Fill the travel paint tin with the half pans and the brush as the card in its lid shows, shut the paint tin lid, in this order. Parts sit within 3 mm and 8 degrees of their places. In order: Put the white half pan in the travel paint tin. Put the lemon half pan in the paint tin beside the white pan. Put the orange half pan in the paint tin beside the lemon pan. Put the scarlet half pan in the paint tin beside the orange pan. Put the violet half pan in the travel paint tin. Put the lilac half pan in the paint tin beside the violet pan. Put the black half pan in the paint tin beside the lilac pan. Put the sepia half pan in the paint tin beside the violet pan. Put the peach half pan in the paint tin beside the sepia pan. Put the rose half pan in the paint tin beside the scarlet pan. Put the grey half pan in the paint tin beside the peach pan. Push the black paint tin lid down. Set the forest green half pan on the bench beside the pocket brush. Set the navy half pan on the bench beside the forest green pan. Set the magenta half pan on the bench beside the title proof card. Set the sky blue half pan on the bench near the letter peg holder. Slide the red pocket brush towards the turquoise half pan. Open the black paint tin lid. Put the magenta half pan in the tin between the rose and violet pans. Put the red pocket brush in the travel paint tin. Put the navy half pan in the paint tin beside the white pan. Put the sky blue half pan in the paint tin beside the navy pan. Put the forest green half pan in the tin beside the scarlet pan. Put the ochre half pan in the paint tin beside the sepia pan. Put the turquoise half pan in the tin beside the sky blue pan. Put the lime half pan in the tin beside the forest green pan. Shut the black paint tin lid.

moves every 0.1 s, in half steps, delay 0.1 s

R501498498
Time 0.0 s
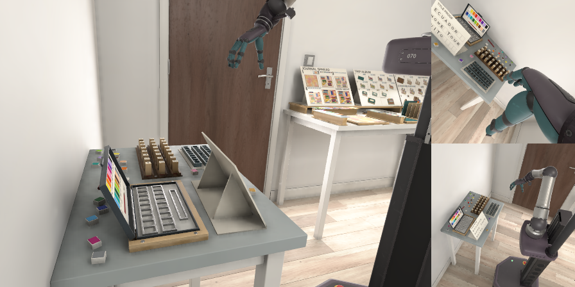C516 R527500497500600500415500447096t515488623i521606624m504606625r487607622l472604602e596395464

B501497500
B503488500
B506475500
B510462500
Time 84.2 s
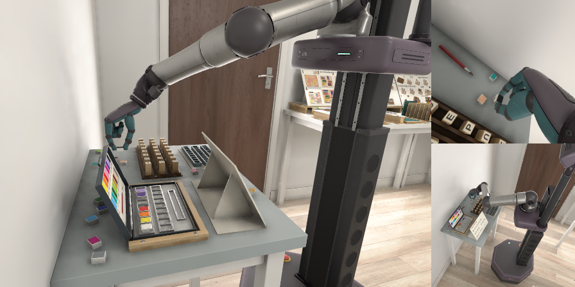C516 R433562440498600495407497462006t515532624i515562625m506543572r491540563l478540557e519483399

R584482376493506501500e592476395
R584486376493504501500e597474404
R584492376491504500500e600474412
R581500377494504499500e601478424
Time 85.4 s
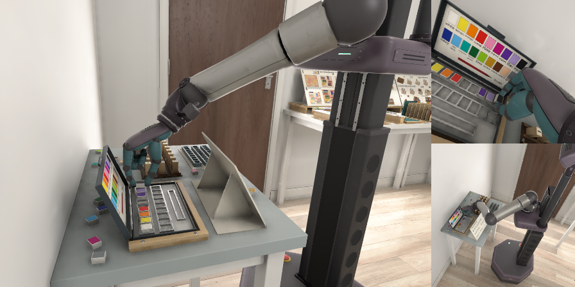C516 R459567392496599487405492469006t515532624i515562625m506543572r491540563l478540557e553477372

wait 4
R498498504
hold
hold
hold
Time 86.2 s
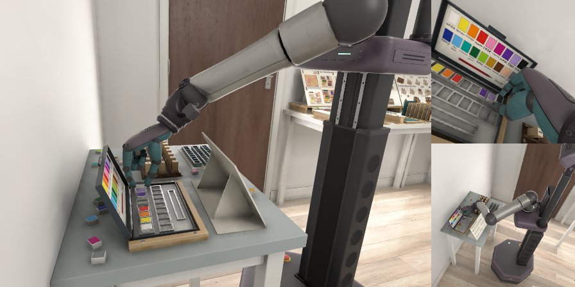C516 R459567392496599487405492468006t515532624i515562625m506543572r491540563l478540557e553477372

R500504504498504499500
R499508506498506499500
R501510507503506499500
R503508508508504497500t501502500i500498500
R503504504516502494500t500501500i500499500
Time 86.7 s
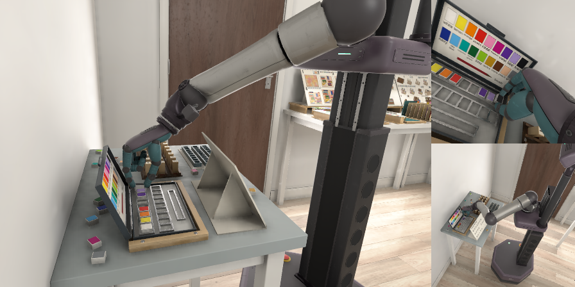C516 R459568393497599487405493471006t515532624i515562626m506543572r491540563l478540557e553478372

R500502500523500493500t500499500i500501500
R499500497522500495500t500496500i500503500
hold
R500498500
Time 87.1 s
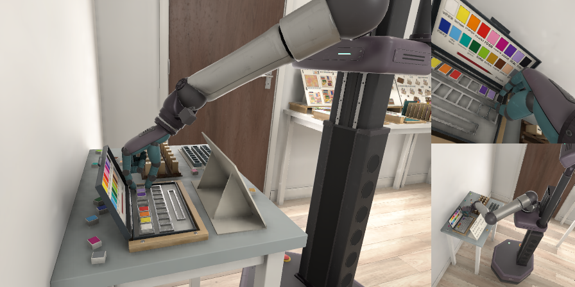C516 R459569393500600498404499471007t515531624i515563625m506543572r491540563l478540557e553474371

R500498500503500499500t499495500i499505500
R502496501i499506500
R501494503t499494500i499507500
R503494504
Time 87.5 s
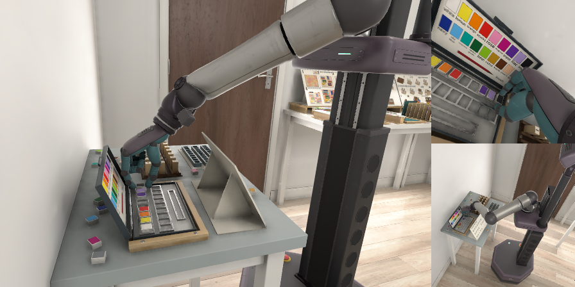C516 R459568393500600500404500471010t515529624i515565625m506543572r491540563l478540557e553473371

Rt500498500i499505500
Rt501501500
hold
Ri500500501
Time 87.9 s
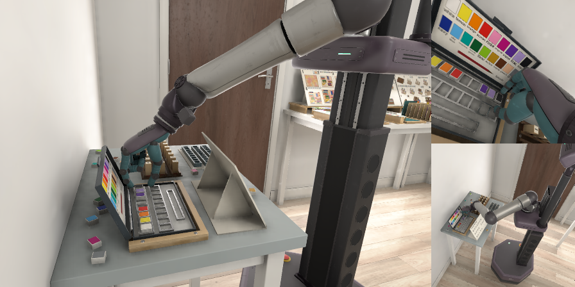C516 R459568393500600500404500471016t515526624i514571625m506543572r491540563l478540557e553473371

Ri500497500m500500501r500500501l500500501
R499496502m500500502
R501488503i501496500
R499476506500496500500t500499500i501499500m500501502r499500502l500500501
R493464532502482501500
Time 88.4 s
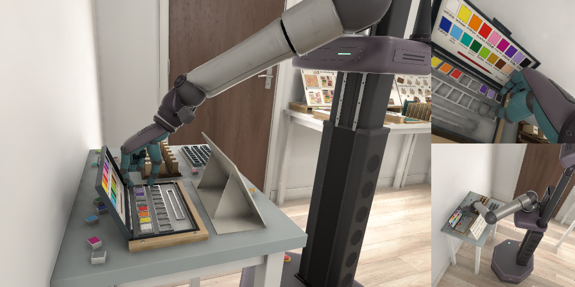C516 R459566393500600500404500471014t515526624i515568626m506543573r490540565l478540559e553472371

R483458563504466502500
R464462594504448502500l501499501
R445470611504434502500i499500500e395550567
R428484618503424504500e368556595
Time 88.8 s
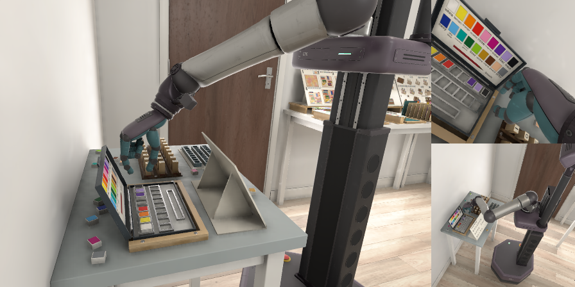C516 R454561404499600502414500449016t515525624i516568625m507544574r490540566l479539560e544476375

R420498621503420504500
R417510622503418504500e350530639
R416520624503416504500e354522661
R418526625502418505500e367522680
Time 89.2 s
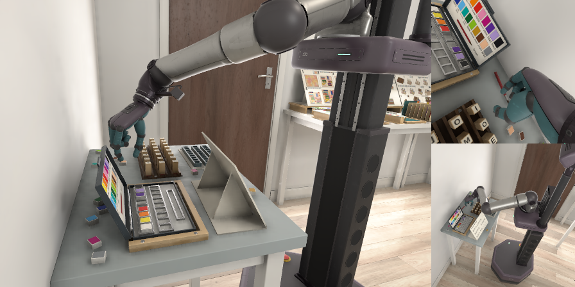C516 R441561423496600504444501417016t515525624i515568625m507544574r490540566l479539560e522482395

R420530621501422507500e385524695
R428532614499430506500e411524701
R438530597500440504500e433518696
R461520568501458503500e459512647
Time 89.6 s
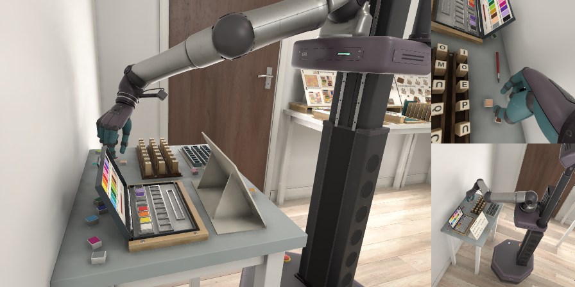C516 R428566441492600502481500402016t515525624i515568625m507544574r490540566l479539560e505486426

hold
R495502511499490502500
hold
hold
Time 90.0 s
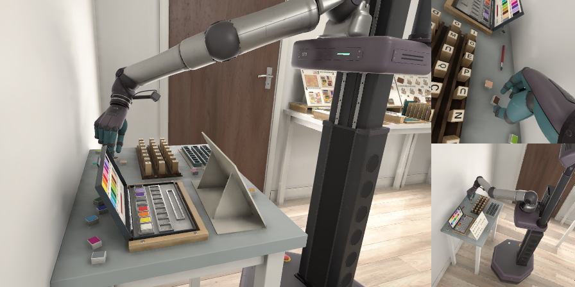C516 R426568445492600501491500400016t515525624i515568625m507544574r490540566l479539560e503486436

hold
R500508500
R501516498
R503522499
R503520499
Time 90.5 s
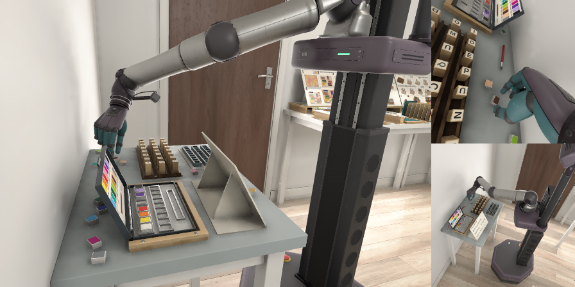C516 R426570445492600501491500400016t515525624i515568625m507544574r490540566l479539560e503487438

R502514501
hold
hold
Rt500504500i500495500
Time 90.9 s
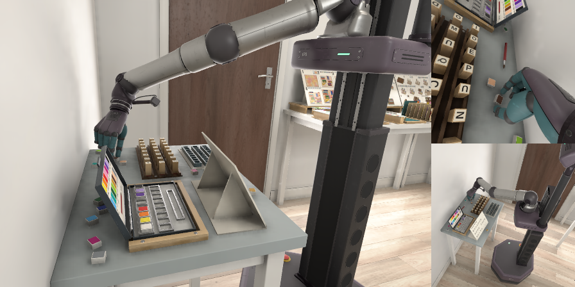C516 R425572445492600501491500400016t515525624i515568625m507544574r490540566l479539560e503488439

hold
R503500499i501495500
Rt500503500i501494500
Rt500503500
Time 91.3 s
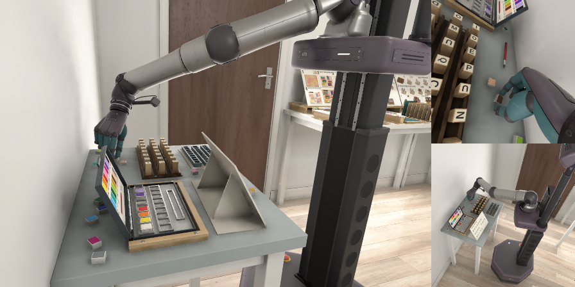C516 R425572445492600501491500400010t515529624i515564625m507544574r490540566l479539560e503488439

Rt500503500i501494500
Rt500501500i500497499
Ri500497499m500500499r500500499l500500499
Rm500500498r500500498l500500498
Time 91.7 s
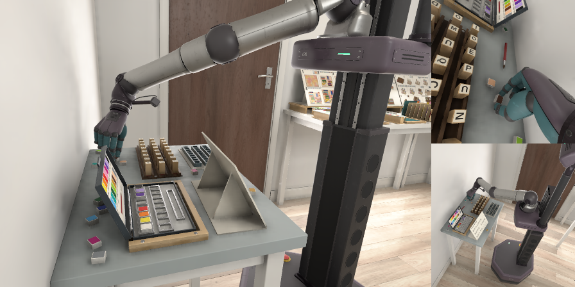C516 R425572445491600501491500400008t515530624i516561626m507544574r490540566l479539560e503488439

hold
Rm500499498r500501498
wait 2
R502488501
R506476496500502500500
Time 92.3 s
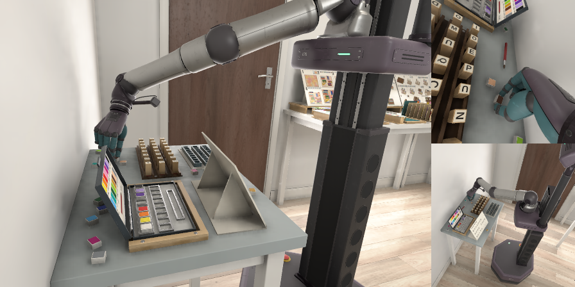C516 R426572445492600501491500400008t515529624i515561626m507543572r490541564l479539558e503488439

R518462471498512499500
R538454443498526499500e530486368
R560454411497542496500e551484327
R578460393495552496500e574482313
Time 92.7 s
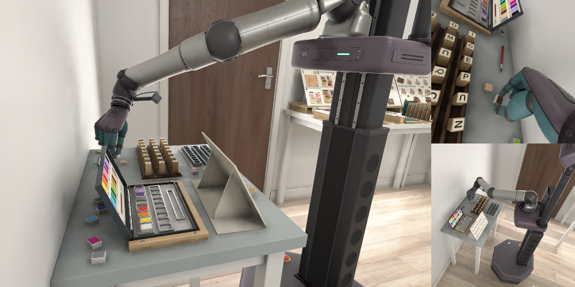C516 R428567440492600500483499401008t515529624i515561626m507543572r490541564l479539558e506486423

R586468384494560495500e592476318
R591474384494566495500e607470327
R595480386493568497500e618464341
R596484386493570497500e630456354
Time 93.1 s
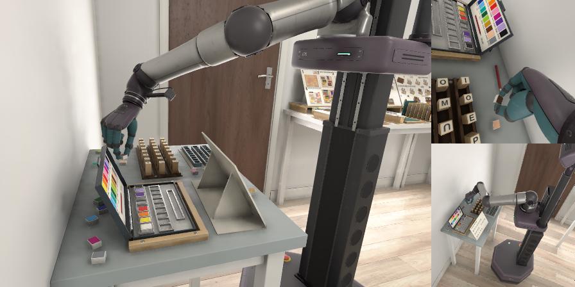C516 R441562422494600499453497412008t515529624i515561626m507543572r490541564l479539558e522481395

R598490387491570496500e638450369
R599496385491570496500
R598506387492568498500
R595516390492564498500
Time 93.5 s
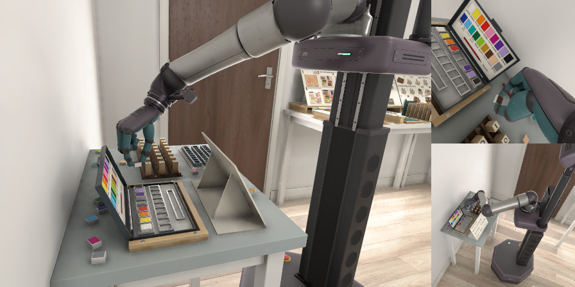C516 R456560403495600496423494436008t515529624i515561626m507543572r490541564l479539558e543473375

R583530405494558499500
R565540420496550500500
R542534449497536501500
R522520473
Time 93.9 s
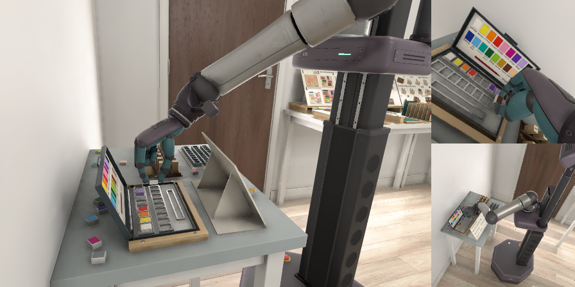C516 R468565388494600494407492464008t515529624i515561626m507543572r490541564l479539558e560467367

hold
hold
hold
hold
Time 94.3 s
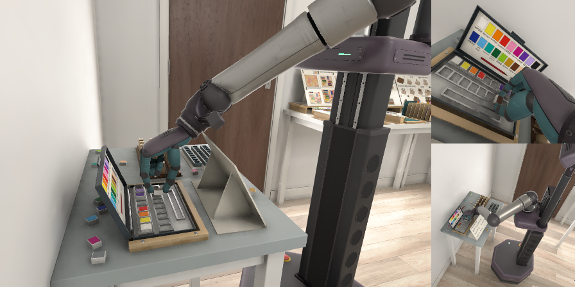C516 R470567385493600495405492469008t515529624i515561626m507543572r490541564l479539558e562467367

R496498500499502497500
R491500500500502496500
R493504501
R496508503
R500508504503500499500
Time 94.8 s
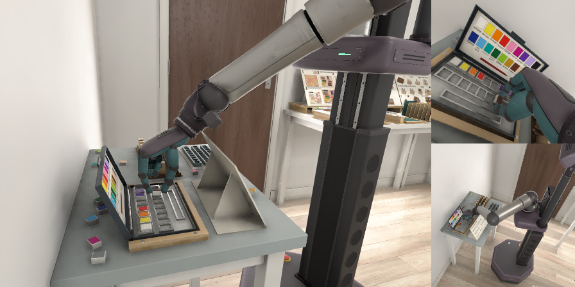C516 R469567385495600495405493470008t515529624i515561626m507543572r490541564l479539558e560466367

R504506506507500499500i500499500l500500499
R503504504518500495500t500501500l500500499
R501502498523500493500t500499500i500501500l500500501
R499500497522500495500t500496500i500503500l500500501
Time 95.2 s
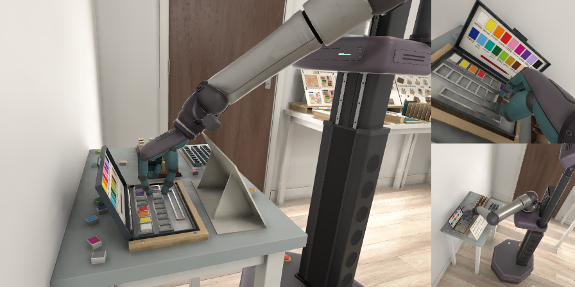C516 R469569386496600500405496470008t515529625i515561626m507543572r490541563l478539557e559464367

R500498500515500496500i500503500
Rt500498500
R504498502i499502500
R504496502i499502500
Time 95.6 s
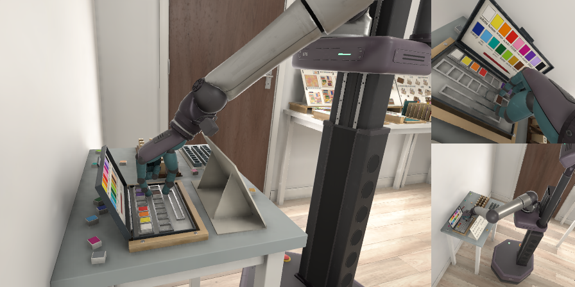C516 R469569385498600508405501470011t515527624i516563626m507543572r490541564l478539558e558460367

R504492502
Rt500498500
Ri500502500
Rt500501500m500500501r500500501
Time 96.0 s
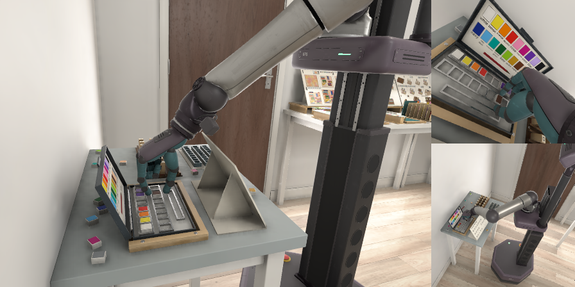C516 R470568385499600508405501470013t515526624i515565626m507543572r490541564l478539558e558460367

R501498503m500500502r500500502l501500501
hold
hold
R501488503
R497478507t500498500i500502500r500499500
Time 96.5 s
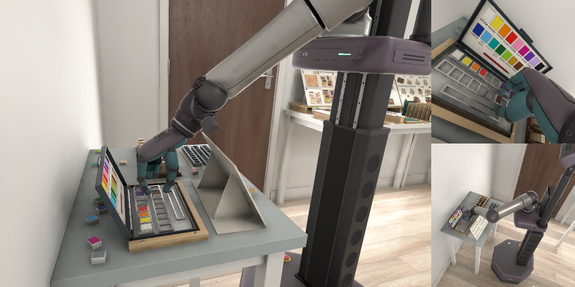C516 R470567385499600508405501470012t515527624i515566626m507543573r490541565l479539559e558459367

R479466525500502500500
R457460553498504499500r500500501
R431466580496506500500m500500501
R414478601496508500500
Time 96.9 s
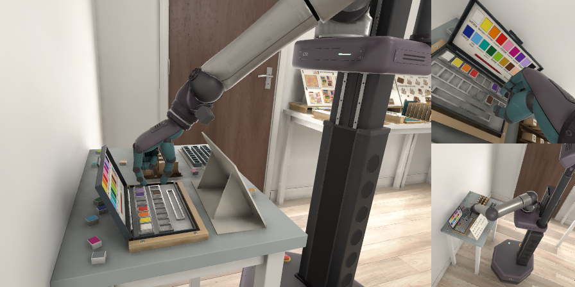C516 R465562391499600508404501471015t515525624i515568626m507543574r490540566l479539559e553456369

R406492613494508499500
R406502619494508499500
R411510621494508499500
R415516626494508499500
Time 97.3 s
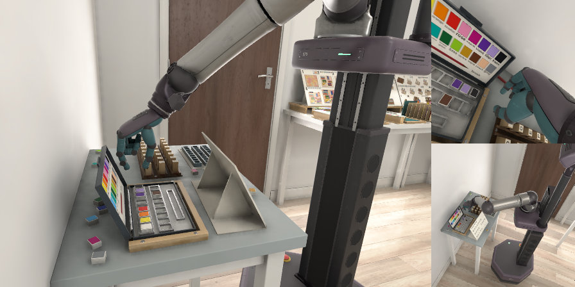C516 R452562406500600505403501475015t515526624i515568626m507543574r490541566l479539559e540458375

R423522629494508499500
R430524633493508501500
R440526626495508502500
R450524614495506502500
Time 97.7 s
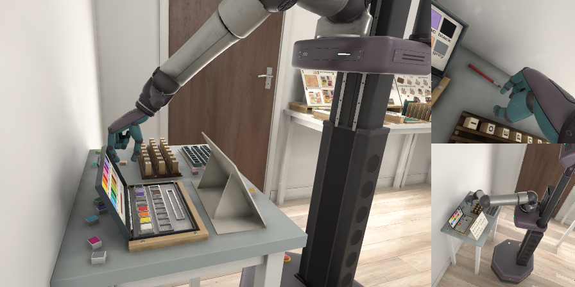C516 R438566429500600501402501480015t515526624i515568626m507543574r490541566l479539559e521465391

R467518578
hold
hold
hold
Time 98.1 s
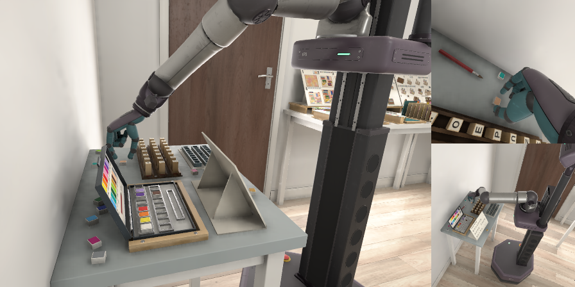C516 R434568438500600500402500481015t515526624i515568626m507543574r490541566l479539559e515468398

R501498503
hold
R501500503
R501508503
R501516503
R502522501
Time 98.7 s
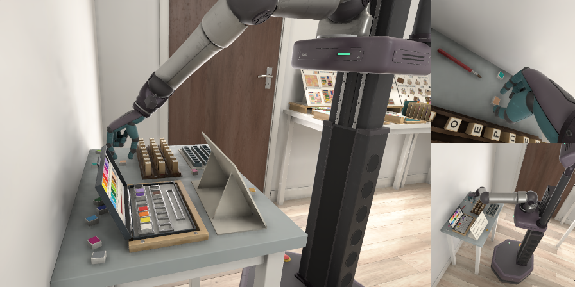C516 R434569438500600500402500481015t515526624i515568626m507543574r490541566l479539559e515469398

R502520501
R502514501
R502508501
hold
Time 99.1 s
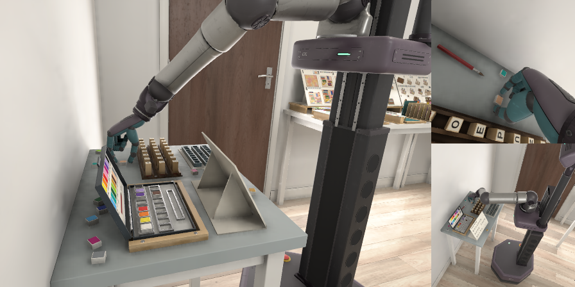C516 R434572438500600500402500481015t515526624i515568626m507543574r490541566l479539559e515471399

Rt500505500i500494500
hold
R502500501t500505500i500493500
Rt500504500i501493500
